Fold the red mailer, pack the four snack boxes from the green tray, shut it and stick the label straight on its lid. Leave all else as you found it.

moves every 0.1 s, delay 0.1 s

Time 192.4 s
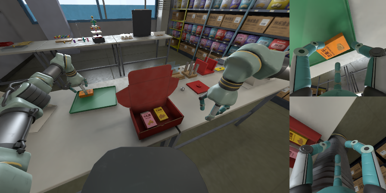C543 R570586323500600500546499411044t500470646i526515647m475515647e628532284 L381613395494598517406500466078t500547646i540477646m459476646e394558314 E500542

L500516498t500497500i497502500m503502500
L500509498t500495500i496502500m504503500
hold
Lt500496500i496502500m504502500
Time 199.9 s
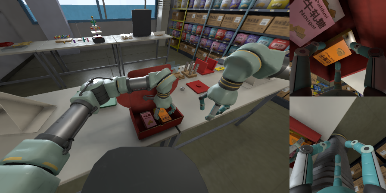C543 R570586323500600500546500411044t500470646i526515647m475515647e627532284 L522610344509599508463496593073t500544646i538478647m462478646e448560328 E500542

L494456487t500492501i493504500m507504500
L488458475t500488500i490506500m510506500
L478468466499500501500t500488500i490506500m510506500
L469477462497500503500t500497499i497502499m503501499
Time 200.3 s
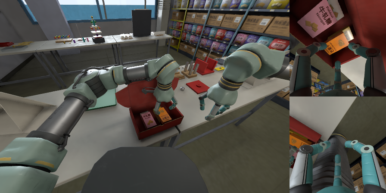C543 R570586323500600500546500411044t500470646i526515647m475515647e627532284 L520596340509599509463495593060t500537647i533481647m467481646e446550329 E500542

L462486463496500504500t500494498i493504498m507504498
L459489463495500505500t500499500i499501500m501500500
L459490462495500505500t500495499i495503499m505503499e475497498
L459489462495500505500t500500501i500500501m500500501e475499498
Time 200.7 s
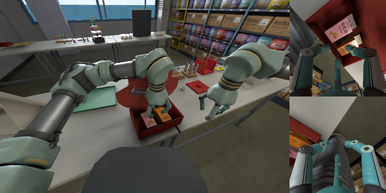C543 R570586323500600500546500411044t500470646i526515647m475515647e627532284 L508589326505600505463497593045t500530646i526485646m474485645e437546329 E500542

L467491469496500504500t500498500i497502500m503502500
L480494482t500501501i501499501m499500501
hold
hold
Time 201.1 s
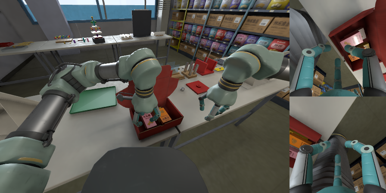C543 R570587323500600500546500411044t500470646i526515647m475515647e627532284 L496587315501600501463500593042t500529646i525486646m475486646e430546328 E500542

hold
hold
hold
hold
L498499499
